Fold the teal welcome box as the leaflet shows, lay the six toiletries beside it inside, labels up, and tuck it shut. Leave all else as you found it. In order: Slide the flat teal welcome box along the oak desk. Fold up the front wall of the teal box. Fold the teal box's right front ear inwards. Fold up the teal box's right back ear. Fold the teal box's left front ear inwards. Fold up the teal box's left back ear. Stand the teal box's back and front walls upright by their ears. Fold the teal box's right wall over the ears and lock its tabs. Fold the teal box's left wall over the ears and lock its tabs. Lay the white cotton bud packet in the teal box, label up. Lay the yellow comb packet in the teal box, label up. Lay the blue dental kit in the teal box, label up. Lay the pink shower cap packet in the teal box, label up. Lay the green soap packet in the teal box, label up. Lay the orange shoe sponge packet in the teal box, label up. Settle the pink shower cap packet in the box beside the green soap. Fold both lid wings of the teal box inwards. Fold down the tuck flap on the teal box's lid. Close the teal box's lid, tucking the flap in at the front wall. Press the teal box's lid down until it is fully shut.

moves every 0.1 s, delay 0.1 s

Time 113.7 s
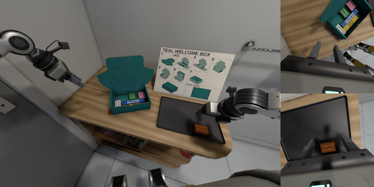C546 R579605312508594533597500477082e625528249 L425573337532591528566500425040e375518257 E492546

R490520481500502500500
R488524479
R490524482500501500500
R494521488
R497518494
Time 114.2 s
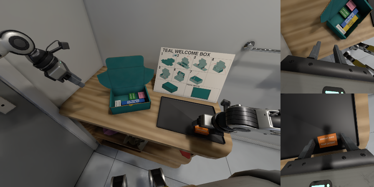C546 R574617303509594533597500474082e624531253 L425573337532591528566500425040e375518257 E492546

R499511498
R500503500500500500472
hold
hold
hold
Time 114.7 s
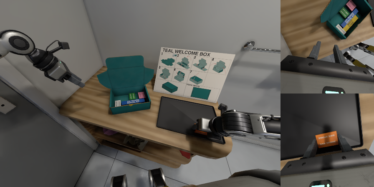C546 R574620303509594533597500474061e624533254 L425573337532591528566500425040e375518257 E492546

R501497502
R505483511500500500493
R508467522500500500504
R503461530500499500500
R494465534500497500500
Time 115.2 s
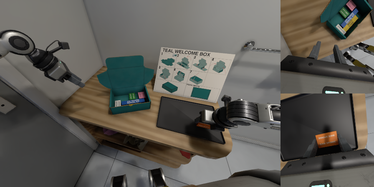C546 R576608311508594533597500475061e625530253 L425573337532590528566500425040e375518257 E492546

R477475537500495500500
R461485539500493500500e486528549
R454491539500492499500e479527556
R452493537500492499500
R451493536500492500500
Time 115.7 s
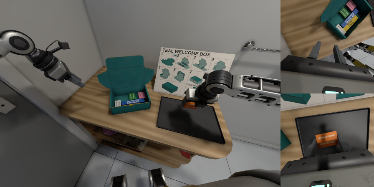C546 R556599332505594533599499488061e615543277 L425573337532591528566500425040e376518257 E492546

R451493536501491501500
R450494534501492501500
R448495531500492500500
R445496526500493500500
R443497520501494500500e453503532
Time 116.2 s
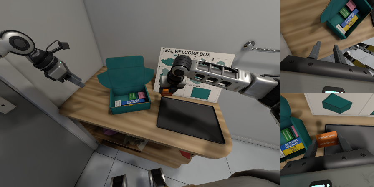C546 R527596349499594533600500503061e592550300 L425573337532591528566500425040e376518257 E492546

R441499514501494500500e452502527
R440500510501495501500e451502522
R440501506501495501500
R439501505500495500500
R439502505500496500500
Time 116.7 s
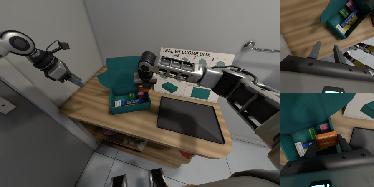C546 R493596354496594533599499513061e563551312 L425574337532591528566500425040e375518257 E492546

R439501505501496501500
R440501505501495501500
R444501504500496501500e445493497
R466501502e467494497
R489500501501499501500
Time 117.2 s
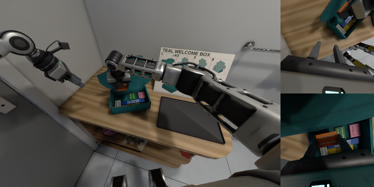C546 R465597356494594533598500519061e535548312 L425574337532591528566500425040e376518257 E492546

hold
hold
hold
hold
R500521502
